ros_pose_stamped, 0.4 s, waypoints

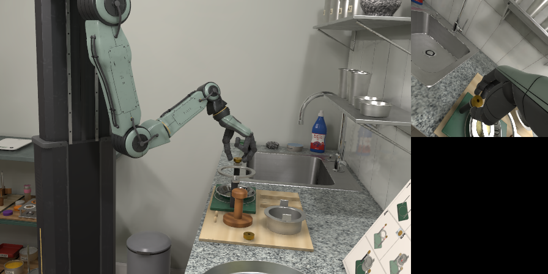R 129 512 1051, -1 -1 -100, 66 76 -1, 32, tips 20 31 148, 31 81 150, 8 82 149, -13 52 68. Base. Camera 1224 -584 1466, -74 63 -22, 64 77 5
pose: {position: {x: 0.1287, y: 0.5120, z: 1.0515}, orientation: {x: -0.350, y: -0.937, z: 0.007, w: 0.001}}
gripper: {position: 0.0320}
thumb: {thumb_x: 0.0201, thumb_y: 0.0306, thumb_z: 0.1481}
index: {index_x: 0.0309, index_y: 0.0809, index_z: 0.1498}
middle: {middle_x: 0.0083, middle_y: 0.0824, middle_z: 0.1492}
ring: {ring_x: -0.0134, ring_y: 0.0516, ring_z: 0.0684}
base: {forward: 0.0000, left: 0.0000, turn_left: 0.000}

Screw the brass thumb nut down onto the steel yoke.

pose: {position: {x: 0.1279, y: 0.5118, z: 1.0534}, orientation: {x: -0.069, y: -0.998, z: 0.002, w: 0.006}}
gripper: {position: 0.0384}
thumb: {thumb_x: 0.0191, thumb_y: 0.0276, thumb_z: 0.1481}
index: {index_x: 0.0310, index_y: 0.0849, index_z: 0.1498}
middle: {middle_x: 0.0083, middle_y: 0.0853, middle_z: 0.1490}
ring: {ring_x: -0.0135, ring_y: 0.0487, ring_z: 0.0780}
